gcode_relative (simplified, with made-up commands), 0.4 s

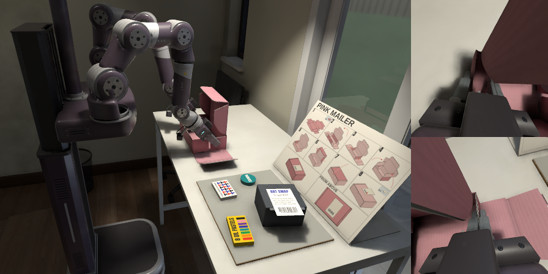R 463 -116 862, 69 -2 -72, -5 -100 -1, 6. L 455 92 870, 61 -11 -78, -5 -99 10, 40. Base. Camera 65 -1096 1433, 30 84 -46, 95 -32 4

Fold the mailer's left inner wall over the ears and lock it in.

T1 G91 G1 X-0.4 Y0.4 Z0.3 A0.0 B0.0 C0.0 S0.0
T2 G91 G1 X1.8 Y8.8 Z-6.5 A4.5 B-0.1 C-0.1 S20.9
